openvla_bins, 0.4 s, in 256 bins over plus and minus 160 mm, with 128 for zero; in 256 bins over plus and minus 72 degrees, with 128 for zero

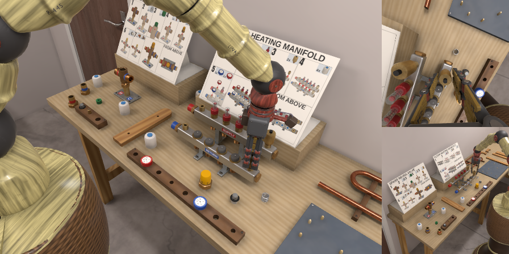R 186 92 870, 0 76 65, -33 61 -72, 40. Base. Camera 760, 0 -76 -65

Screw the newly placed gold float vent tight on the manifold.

128 128 129 128 106 109 0 128 128 128
